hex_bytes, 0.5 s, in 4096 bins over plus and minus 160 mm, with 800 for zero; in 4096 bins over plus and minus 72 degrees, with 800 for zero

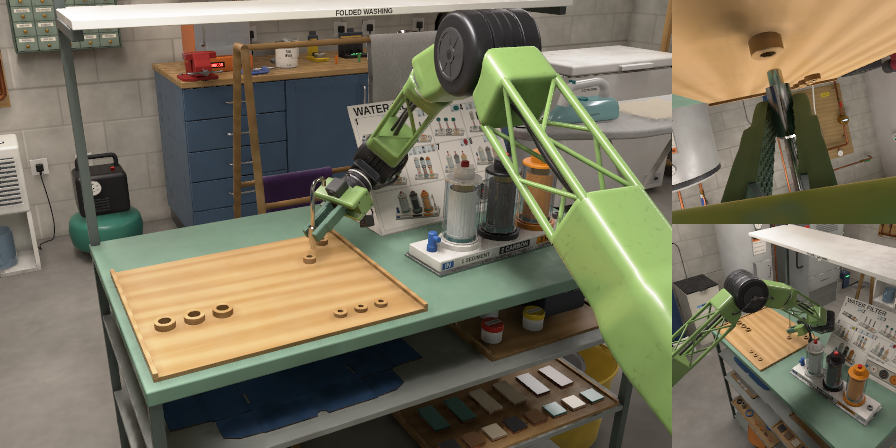R -54 529 1231, -61 50 -61, 71 0 -70, 17. Base. Camera 592, 0 38 93, 100 0 0

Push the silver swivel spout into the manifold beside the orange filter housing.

75194B2639C7803906FFF800800800
